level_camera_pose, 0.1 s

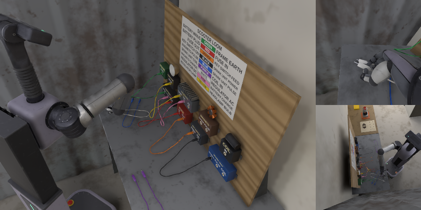R -293 1022 1155, -55 81 23, 30 -6 95, 2, tips 15 27 90, 15 47 92, 5 37 56, -8 35 50. Base. Camera 1062, 0 65 76, 100 0 0
R427755539445581523530494595002t500500500i500500500m500500500r500500500 B500500500

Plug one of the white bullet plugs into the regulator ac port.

R432750535455581537557495582000t500503499i501497498
